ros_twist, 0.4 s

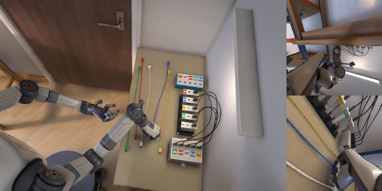R 487 -420 814, -36 -12 -93, 31 -95 0, 3, tips 18 34 106, 19 60 107, 6 45 63, -10 42 57, -22 41 51. L 509 -184 887, 43 -48 76, 34 87 36, 10, tips 15 -29 124, 15 -64 126, 6 -44 74, -10 -41 67, -21 -39 59. Base. Camera 207 -480 2000, 37 17 -91, 50 -86 4

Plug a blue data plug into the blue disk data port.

right_twist: {linear: {x: 0.036, y: 0.027, z: 0.075}, angular: {x: 0.17, y: -0.20, z: 0.15}}
right_gripper: {position: 0.000}
right_thumb: {thumb_x: 0.000, thumb_y: 0.000, thumb_z: 0.000}
right_index: {index_x: 0.000, index_y: 0.000, index_z: 0.000}
right_middle: {middle_x: 0.000, middle_y: 0.000, middle_z: 0.000}
right_ring: {ring_x: 0.000, ring_y: 0.000, ring_z: 0.000}
right_little: {little_x: -0.001, little_y: 0.002, little_z: -0.002}
left_twist: {linear: {x: -0.008, y: -0.020, z: -0.002}, angular: {x: -0.13, y: 0.40, z: -0.16}}
left_gripper: {position: 0.010}
left_thumb: {thumb_x: 0.000, thumb_y: 0.000, thumb_z: 0.000}
left_index: {index_x: 0.000, index_y: 0.000, index_z: 0.000}
left_middle: {middle_x: 0.000, middle_y: 0.000, middle_z: 0.000}
left_ring: {ring_x: 0.000, ring_y: 0.000, ring_z: 0.000}
left_little: {little_x: 0.000, little_y: 0.000, little_z: 0.000}
cmd_vel: {linear: {x: 0.000, y: 0.000}, angular: {z: 0.000}}
